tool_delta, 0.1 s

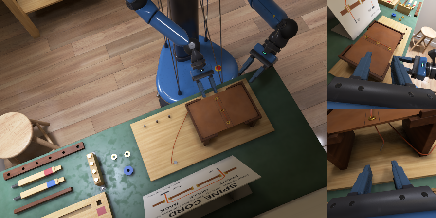R 70 1335 611, 32 46 -83, -93 0 -36, 45. L 213 1154 596, -64 53 -56, -66 0 75, 45. Base. Camera 1375, -10 92 37, 99 10 0

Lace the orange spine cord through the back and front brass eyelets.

R500501479500498500500 L495511483 B500500500
